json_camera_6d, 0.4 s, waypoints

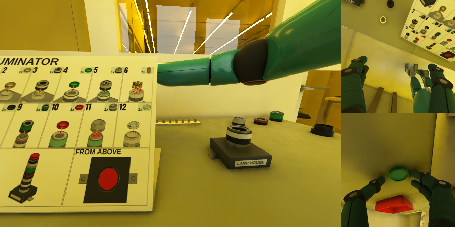R -188 79 434, -45 86 25, -29 13 -95, 55, tips 0 -36 145, 12 36 147, -12 36 146. L -404 -113 -18, -10 90 43, 92 -9 39, 126, tips 0 75 145, 12 -74 147, -12 -74 147. Base. Camera 193, 0 -98 -22
{"right": {"position": [-0.188, 0.079, 0.434], "rotation": [0.847, 0.497, -0.188, -0.287, 0.129, -0.949], "gripper": 0.055, "thumb": [0.000, -0.036, 0.145], "index": [0.012, 0.036, 0.147], "middle": [-0.012, 0.036, 0.146]}, "left": {"position": [-0.404, -0.113, -0.018], "rotation": [-0.388, -0.429, 0.816, 0.916, -0.086, 0.391], "gripper": 0.126, "thumb": [0.000, 0.075, 0.145], "index": [0.012, -0.074, 0.147], "middle": [-0.012, -0.074, 0.147]}, "base": [0.000, 0.000, 0.000]}

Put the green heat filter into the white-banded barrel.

{"right": {"position": [-0.190, 0.083, 0.434], "rotation": [0.850, 0.488, -0.197, -0.290, 0.121, -0.949], "gripper": 0.051, "thumb": [0.000, -0.033, 0.146], "index": [0.012, 0.032, 0.147], "middle": [-0.012, 0.032, 0.146]}, "left": {"position": [-0.404, -0.113, -0.017], "rotation": [-0.389, -0.423, 0.818, 0.917, -0.090, 0.390], "gripper": 0.126, "thumb": [0.000, 0.075, 0.145], "index": [0.012, -0.074, 0.147], "middle": [-0.012, -0.074, 0.147]}, "base": [0.000, 0.000, 0.000]}
